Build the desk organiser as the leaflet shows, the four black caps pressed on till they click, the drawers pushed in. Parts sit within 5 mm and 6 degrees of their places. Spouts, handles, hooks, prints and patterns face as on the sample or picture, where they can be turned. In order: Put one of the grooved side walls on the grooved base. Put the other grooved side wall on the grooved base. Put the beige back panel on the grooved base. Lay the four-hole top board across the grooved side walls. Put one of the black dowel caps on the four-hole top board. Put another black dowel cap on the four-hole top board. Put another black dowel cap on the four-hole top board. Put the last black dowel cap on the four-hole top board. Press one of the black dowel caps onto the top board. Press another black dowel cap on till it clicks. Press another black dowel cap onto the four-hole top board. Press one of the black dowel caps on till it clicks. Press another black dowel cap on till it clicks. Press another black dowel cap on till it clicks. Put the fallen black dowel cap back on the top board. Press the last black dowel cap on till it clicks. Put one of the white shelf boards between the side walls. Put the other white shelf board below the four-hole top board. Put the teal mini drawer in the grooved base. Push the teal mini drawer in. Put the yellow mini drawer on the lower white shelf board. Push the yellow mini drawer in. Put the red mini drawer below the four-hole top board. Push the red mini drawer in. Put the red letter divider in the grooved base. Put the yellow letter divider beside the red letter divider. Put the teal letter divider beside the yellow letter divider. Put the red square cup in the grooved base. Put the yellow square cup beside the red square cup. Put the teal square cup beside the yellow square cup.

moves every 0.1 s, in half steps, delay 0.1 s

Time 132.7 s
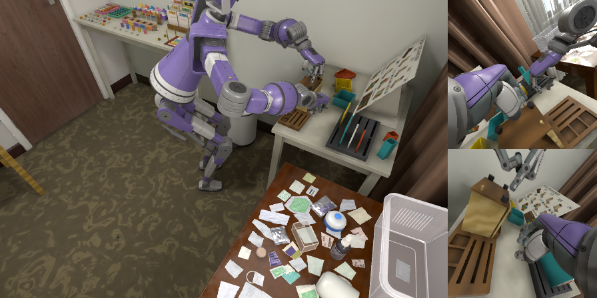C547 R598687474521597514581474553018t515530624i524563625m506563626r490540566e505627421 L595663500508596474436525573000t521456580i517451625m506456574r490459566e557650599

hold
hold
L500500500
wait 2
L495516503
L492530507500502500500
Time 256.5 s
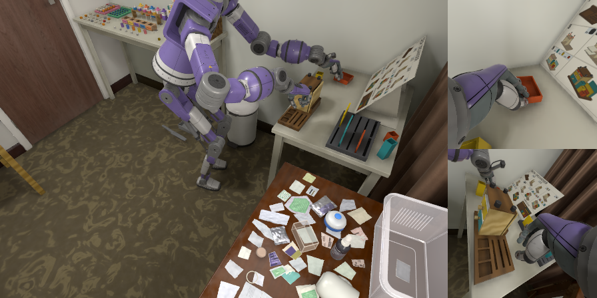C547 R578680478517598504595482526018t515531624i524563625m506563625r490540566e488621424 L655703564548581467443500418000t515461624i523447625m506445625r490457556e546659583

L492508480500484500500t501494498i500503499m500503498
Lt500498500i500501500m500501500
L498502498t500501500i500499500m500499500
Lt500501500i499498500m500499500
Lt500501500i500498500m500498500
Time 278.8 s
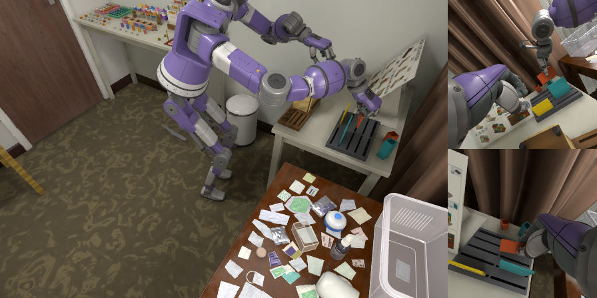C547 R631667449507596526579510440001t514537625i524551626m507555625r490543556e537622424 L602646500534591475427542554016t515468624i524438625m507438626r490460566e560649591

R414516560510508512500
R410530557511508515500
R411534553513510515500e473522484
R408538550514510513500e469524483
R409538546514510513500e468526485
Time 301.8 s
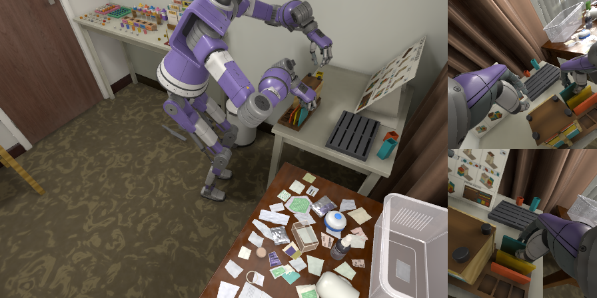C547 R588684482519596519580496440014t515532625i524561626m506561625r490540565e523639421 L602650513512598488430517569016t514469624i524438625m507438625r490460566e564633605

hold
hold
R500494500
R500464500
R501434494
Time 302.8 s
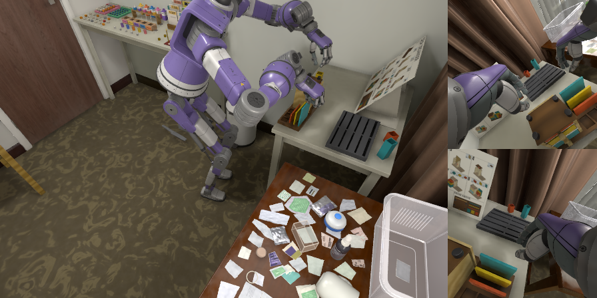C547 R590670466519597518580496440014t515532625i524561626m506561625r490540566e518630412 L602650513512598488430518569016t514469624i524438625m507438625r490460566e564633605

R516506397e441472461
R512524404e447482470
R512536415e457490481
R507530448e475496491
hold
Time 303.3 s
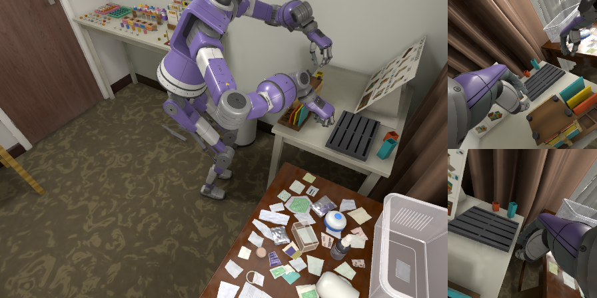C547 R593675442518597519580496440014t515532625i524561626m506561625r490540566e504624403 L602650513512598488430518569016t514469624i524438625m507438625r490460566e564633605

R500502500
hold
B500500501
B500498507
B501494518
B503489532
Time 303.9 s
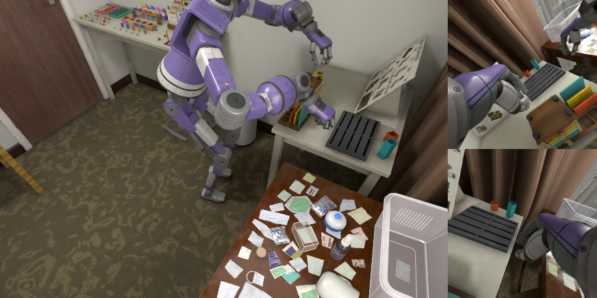C547 R594675442518596519580496441014t515532625i524561626m506561625r490540566e504623402 L602650514512598488429517569016t514469624i524438625m507438625r490460566e564633605

B505484545
B506481556
R500500498 B506478565
B506476570
B507474576
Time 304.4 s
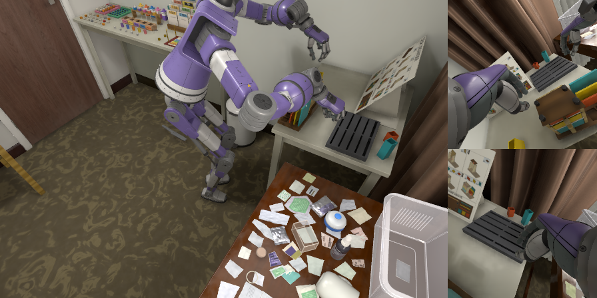C547 R607675454515597522589496455014t515532625i524561626m506561625r490540566e525623400 L603650526514598490419518556016t514469624i524438625m507438625r490460566e549633611

B508474578
B508474578
B508476572
B507478567
B506481558
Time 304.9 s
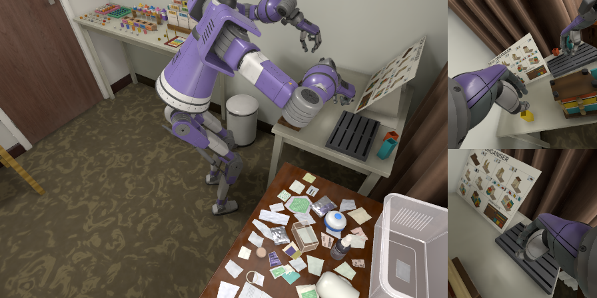C547 R621675477509597525598496479014t515532625i524561626m506561625r490540566e559623404 L599650545516598494407518533016t514469624i524438625m507438625r490460566e524633613

B504484549
B503488536
B502492524
hold
hold
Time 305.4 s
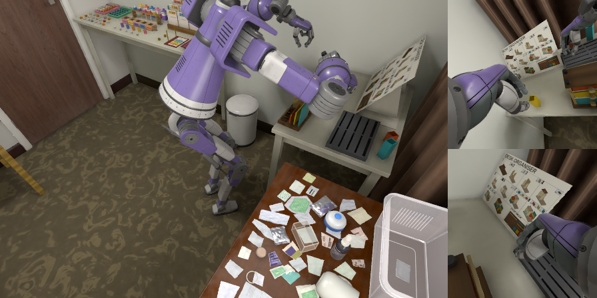C547 R628675495504597526600496498014t515532625i524561626m506561625r490540566e578623411 L594650558517598497403518516016t514469624i524438625m507438625r490460566e509633612

hold
hold
hold
R530506465499498496500t500499500i499501500m500501500
R559510433498496491500t500493500i499507500m500507500
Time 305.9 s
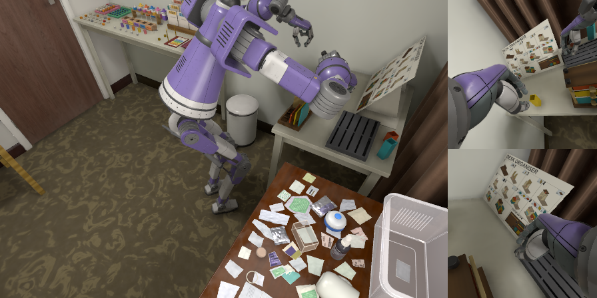C547 R628675496504596526600496498014t515532625i524561626m506561625r490540566e578623411 L593650559517598497403517515016t514469624i524438625m507438625r490460566e509633612

R573514413496496491500t500488500i500512500m500513500
R569518414495496493500t500487500i500513500m500513500
R569522416493494494500
R570524419491492496500m500504500e494484489
R574522420490490498500
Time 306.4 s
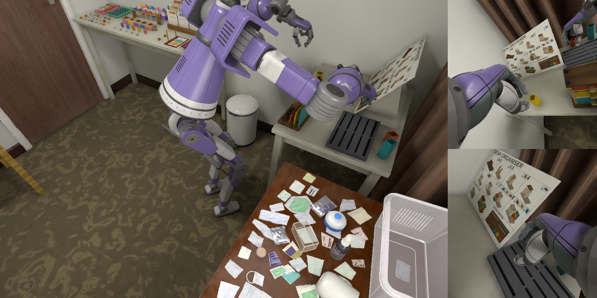C547 R645680476509597522599490503041t515519625i524575626m506575625r490540566e573620404 L593650559517598497403518515016t514469624i524438625m507438625r490460566e509633612

R577522424487488501500
R578524429483488505500
R580526431480488506500
R579532435478488508500
R574536440478488508500
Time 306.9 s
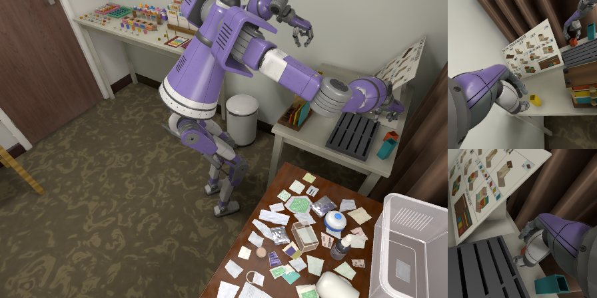C547 R665686455504599510599494515044t515518625i524576626m506577625r490540566e577619409 L593650559517598497403517515016t514469624i524438625m507438625r490460566e509632612

R549526463485490505500
R517510485
hold
hold
hold
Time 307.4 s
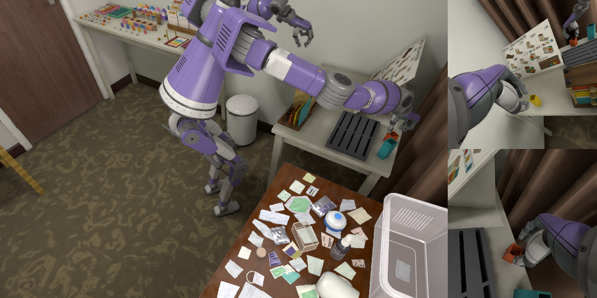C547 R675691447500600500598500522044t515518625i524576626m506577625r490540566e584621420 L593650559517598497403517515016t514469624i524438625m507438625r490460566e509632612

hold
R498512500
R496524499500500502500t500502500i500498500m500497500
R498534500
R500536500t500505500i500497500
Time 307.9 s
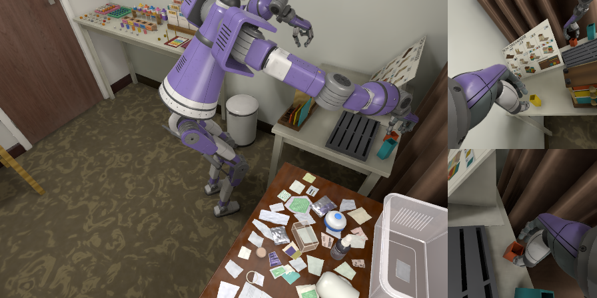C547 R675694446500600500598500521043t515518625i524576626m506576625r490540566e584623420 L593650559517598497403517515016t514469624i524438625m507438625r490460566e509632612

R500528500t500506500i500494500m500495500
R500514502t500506500m500495500
R500506500t500505500i500494500m500495500
Rt500502500i500494500m500495500
R500502500t500504499i500498499m500498499
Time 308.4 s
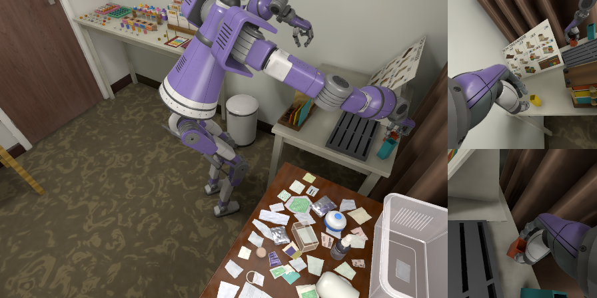C547 R675699447499600500598501522031t515524625i524569626m506570625r490540566e584626423 L593650559517598497403517515016t514469624i524438625m507438625r490460566e509632612

Rt501510497i499496498m500497498r500500498
R500494500t502517496i499495498m500495498r500500497
R500484500t502516496i499493499r500500497
R500472500m499493498r500500497
R500468500t501514496i499492498r500500497e499476484
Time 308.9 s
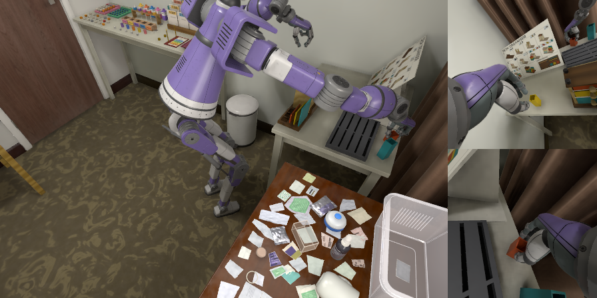C547 R675698447499600500598501522028t515527624i523569625m507569625r490541563e584625422 L594650559517598497403517515016t514469624i524438625m507438625r490460566e509632612

R500476500
R500490500r500501497
R500498500
hold
Rr500501498
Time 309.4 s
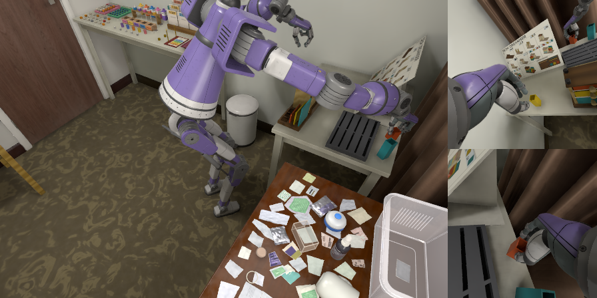C547 R675694447499600500598501522027t515526624i523568625m506569625r490541559e584622420 L593650559517598497403517515016t514469624i524438625m507438625r490460566e509633612

hold
R498496502
R478478506
R458460514
R444460525
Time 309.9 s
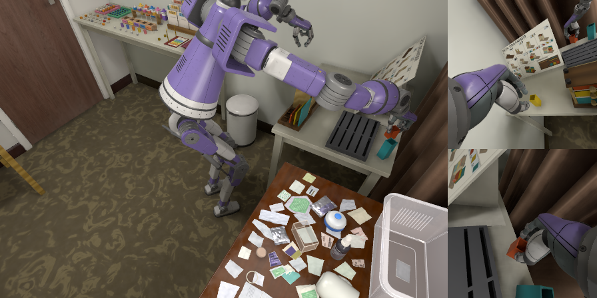C547 R672690447500600500598500522027t515526624i523568625m506569625r490542557e583620417 L594650559517598497403517515016t514469624i524438625m507438625r490460566e509633612

R439470536
R439480546
R445484548
R467490532
R487496512
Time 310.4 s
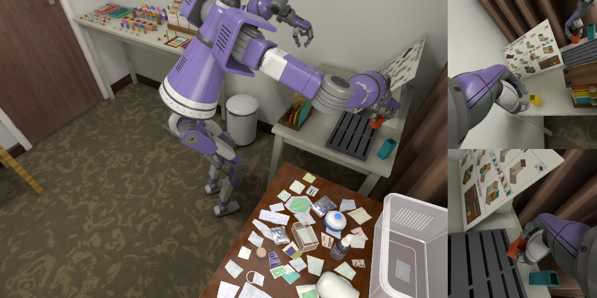C547 R657684458500600500598500521027t515526624i523568625m506569625r490542557e577616407 L593650559517598497403517515016t514469624i524438625m507438625r490460566e509633612

hold
hold
R502498500 L500498500
R502486502e496502501 L500486500e500500492
R504464503500500498500e489502504 L500466500500500498500e499492484
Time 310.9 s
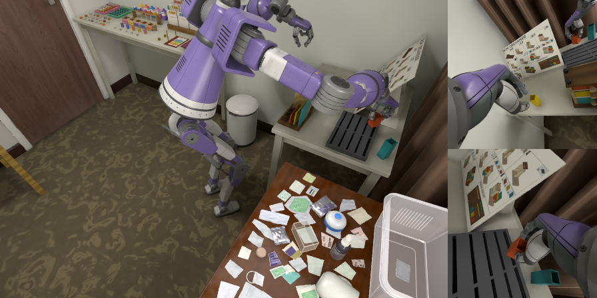C547 R657683458500600500598500521027t515526624i523568625m506569625r490542557e577616407 L593650559517598497403517515016t514469624i524438625m507438625r490460566e509632612

R504448501e483496505 L500448500e498478479
R502442498500500498500e482490506 L500442500500500498500e498470479
R500444500e484486509 L500446500e498466481
R498456500t500514497r500501499e485486513 L500456500e494466480
R498468500e486490519 L500468500e488468479
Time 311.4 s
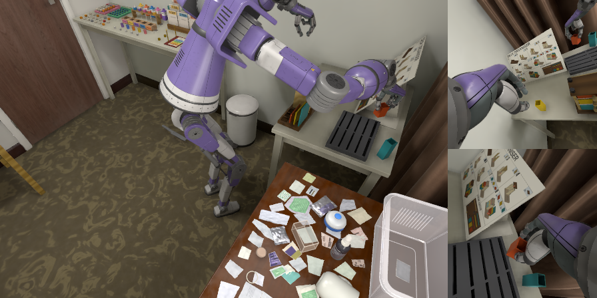C547 R657670458501600501598499522027t515526624i523568625m506569625r490542557e573614408 L594637559519598497403519515016t514469624i524438625m507438625r490460566e509627607

R496488499498500502500e484496525 L500486500500500502500e483474476
R496508499497500504500e487512522 L500504500499500504500e488494481
Re494516511 L500510500
R498508500
hold
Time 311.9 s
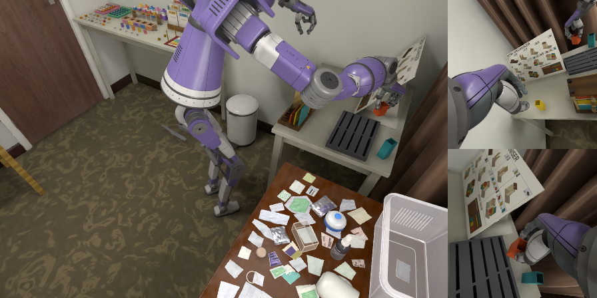C547 R656668458499600499598501522027t514526624i523568625m506569625r490543556e570615413 L594634559517599497403517515016t514469624i524438625m507438625r490460566e506623603

hold
R479460514
R458424526500498500500 L500498500
R440410532498488502500
R429422534495478505500
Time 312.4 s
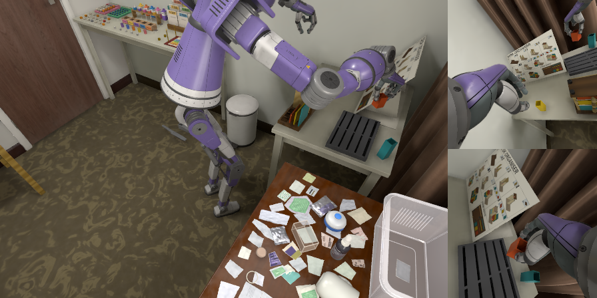C547 R651657461500600499597500523027t514526624i523568625m506569625r490543556e569612410 L594633559517598497403517515016t514469624i524438625m507438625r490460566e506623603

R420438538492474507500
R410456540492472507500
R403482543493474505500
R397500544493474505500
R397518542493476503500
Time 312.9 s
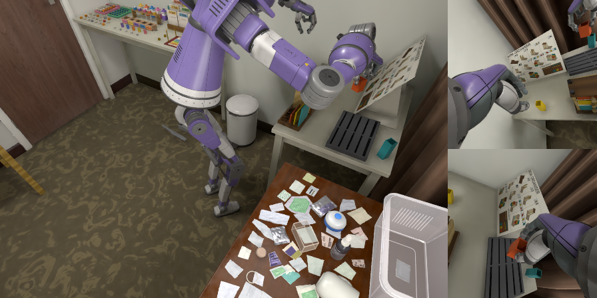C547 R628646472498600492590506544027t514526624i523568625m506569625r490543556e566607403 L593634559517598497403517515016t514469624i524438625m507438625r490460566e506623603

R399528542494476501500
R402538541494478499500e487510493
R404544541495480497500t502514496e490516498
R408548538497482495500
R408552538499482496500
